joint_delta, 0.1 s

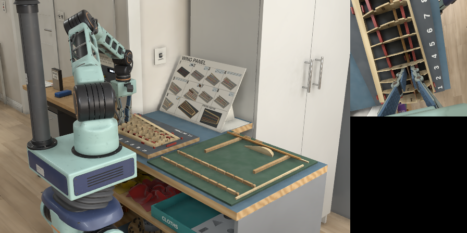R joints -68 57 -35 76 36 57 -64, 434 448 53, 0 1 -100, -100 -1 0, 15. Torso joints 430. Base. Camera -592 -1081 701, 62 72 -33, 76 -65 -1

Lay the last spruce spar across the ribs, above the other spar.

R500500500500500500500502 B500500500
